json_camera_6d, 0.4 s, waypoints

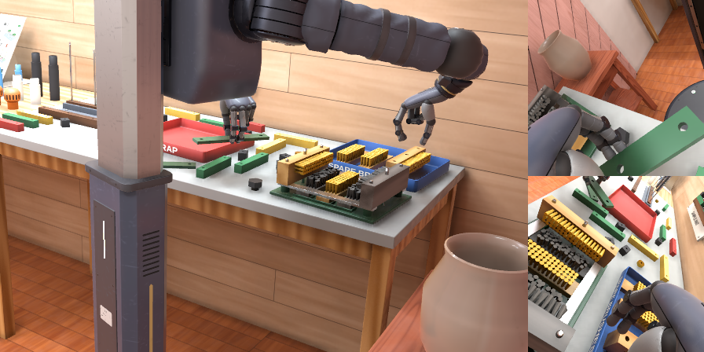R 367 -95 1602, -6 94 32, -82 -23 52, 38, tips 15 21 124, 24 73 125, 6 74 126, -10 40 66, -21 39 60. L -82 -103 1662, -6 94 33, -45 -31 83, 29, tips 15 -25 124, 24 -69 125, 7 -69 125, -10 -42 56, -22 -42 51. Base. Camera 561, 6 -94 -32
{"right": {"position": [0.367, -0.095, 1.602], "rotation": [-0.571, 0.233, -0.787, -0.819, -0.234, 0.524], "gripper": 0.038, "thumb": [0.015, 0.021, 0.124], "index": [0.024, 0.073, 0.125], "middle": [0.006, 0.074, 0.126], "ring": [-0.010, 0.040, 0.066], "little": [-0.021, 0.039, 0.060]}, "left": {"position": [-0.082, -0.103, 1.662], "rotation": [-0.889, 0.101, -0.446, -0.454, -0.315, 0.834], "gripper": 0.029, "thumb": [0.015, -0.025, 0.124], "index": [0.024, -0.069, 0.125], "middle": [0.007, -0.069, 0.125], "ring": [-0.010, -0.042, 0.056], "little": [-0.022, -0.042, 0.051]}, "base": [0.000, 0.000, 0.000]}

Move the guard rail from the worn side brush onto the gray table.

{"right": {"position": [0.367, -0.095, 1.602], "rotation": [-0.571, 0.233, -0.787, -0.819, -0.233, 0.525], "gripper": 0.038, "thumb": [0.015, 0.020, 0.124], "index": [0.024, 0.074, 0.125], "middle": [0.006, 0.074, 0.126], "ring": [-0.010, 0.040, 0.066], "little": [-0.021, 0.039, 0.060]}, "left": {"position": [-0.230, -0.114, 1.727], "rotation": [-0.960, 0.031, -0.277, -0.271, -0.330, 0.904], "gripper": 0.014, "thumb": [0.016, -0.043, 0.120], "index": [0.023, -0.060, 0.123], "middle": [0.006, -0.060, 0.123], "ring": [-0.010, -0.042, 0.056], "little": [-0.021, -0.042, 0.051]}, "base": [0.000, 0.000, 0.000]}
